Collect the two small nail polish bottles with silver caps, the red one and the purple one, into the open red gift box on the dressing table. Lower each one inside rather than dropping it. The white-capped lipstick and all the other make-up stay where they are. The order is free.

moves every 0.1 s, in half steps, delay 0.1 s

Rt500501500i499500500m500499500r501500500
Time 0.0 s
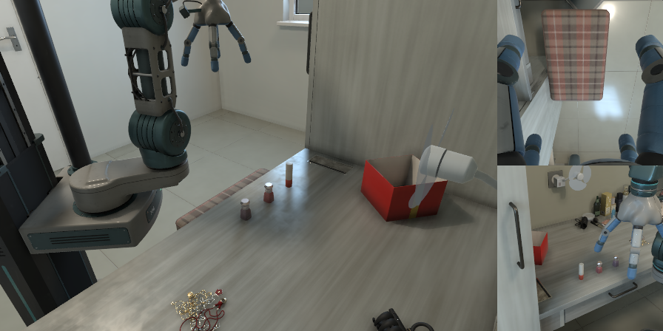C529 R474547493500600500494500600161t500407658i593500658m500593658r407500658e445509434

R501496496t500512500i488500500m500488500r512500500
R504490489500502500500
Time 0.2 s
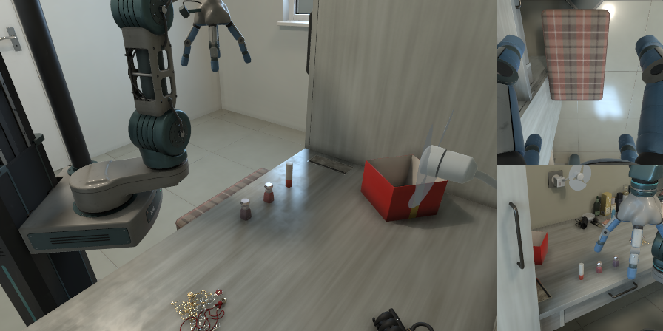C529 R474547493500600500494500600161t500407658i593500658m500593658r407500658e445509434

R512498471500506500500t500511499i489500499m500489499r511500499
R520516452500510500500t500511499i490500499m500490499r510500499
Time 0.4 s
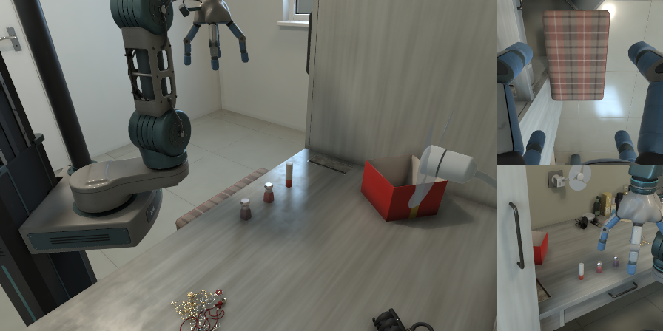C529 R475546492500600500496500600146t500418658i583500658m500583658r417500658e445509433

R526534434500514500500t500512500i489500500m500489500r511500500
R528548426500518500500t500512500i488500500m500488500r512500500
